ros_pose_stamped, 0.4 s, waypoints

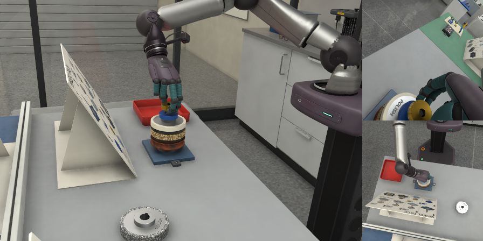R 572 -90 146, 1 0 -100, -7 100 0, 34, tips 14 22 124, 24 71 125, 6 71 126, -10 43 56, -22 42 51. Base. Camera 936 792 504, -38 -84 -39, -92 40 5
pose: {position: {x: 0.5717, y: -0.0901, z: 0.1457}, orientation: {x: -0.034, y: 0.999, z: 0.000, w: 0.004}}
gripper: {position: 0.0344}
thumb: {thumb_x: 0.0135, thumb_y: 0.0219, thumb_z: 0.1241}
index: {index_x: 0.0238, index_y: 0.0712, index_z: 0.1255}
middle: {middle_x: 0.0063, middle_y: 0.0713, middle_z: 0.1255}
ring: {ring_x: -0.0103, ring_y: 0.0426, ring_z: 0.0562}
little: {little_x: -0.0219, little_y: 0.0416, little_z: 0.0509}
base: {forward: 0.0000, left: 0.0000, turn_left: 0.000}

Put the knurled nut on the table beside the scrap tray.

pose: {position: {x: 0.5709, y: -0.0893, z: 0.1459}, orientation: {x: -0.412, y: 0.911, z: 0.000, w: 0.000}}
gripper: {position: 0.0196}
thumb: {thumb_x: 0.0165, thumb_y: 0.0459, thumb_z: 0.1171}
index: {index_x: 0.0223, index_y: 0.0584, index_z: 0.1223}
middle: {middle_x: 0.0054, middle_y: 0.0573, middle_z: 0.1211}
ring: {ring_x: -0.0106, ring_y: 0.0421, ring_z: 0.0560}
little: {little_x: -0.0211, little_y: 0.0408, little_z: 0.0514}
base: {forward: 0.0001, left: 0.0000, turn_left: 0.000}
